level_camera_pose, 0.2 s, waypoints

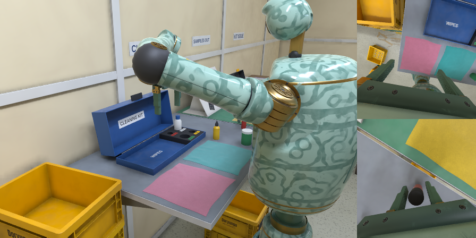R 377 537 1545, -7 94 32, 97 -1 24, 46. L -36 276 937, 0 100 0, 53 0 85, 110. Base. Camera 587, 0 32 95, 100 0 0
R594634636493594532597499524046 L491569484500600500553500585110 B500500500

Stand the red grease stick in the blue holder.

R594635637492594533597500524046
